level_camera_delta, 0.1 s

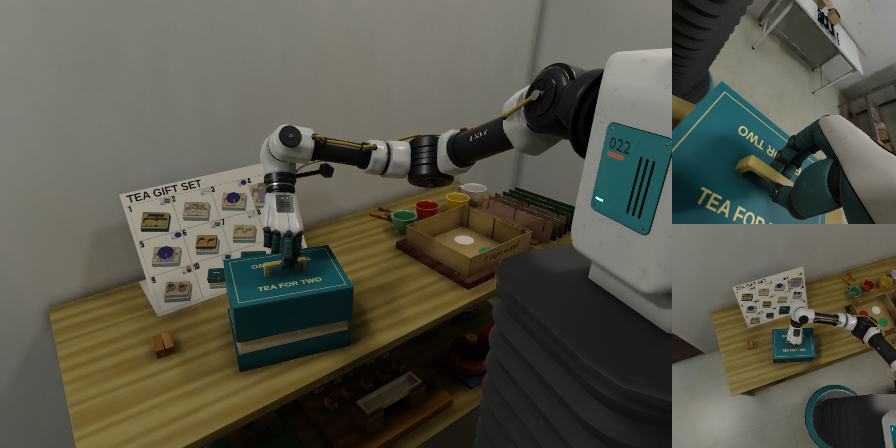R -115 478 830, -17 99 -2, 27 3 -96, 8, tips 14 33 124, 23 56 126, 6 57 125, -10 43 56, -22 42 51. Base. Camera 673, -1 43 90, 100 3 0

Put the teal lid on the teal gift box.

R497506501500500500492t503520493i498487495m500492495r500500500l501499500 B500500500
